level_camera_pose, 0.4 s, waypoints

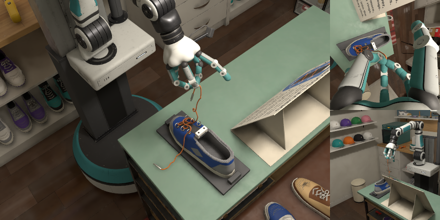R 22 793 646, 35 85 -39, -52 -17 -84, 0, tips 0 -6 135, 89 -29 145, 5 4 136, -6 4 137, -98 -32 141. Base. Camera 1114, -7 81 58, 100 8 0
R506698412535585461448483416000t500500500i500500500m500500500r500500500l500500500 B500500500

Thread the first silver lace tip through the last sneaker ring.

R505698411535585460449482416000t500511490m492493492r509492492l497499498
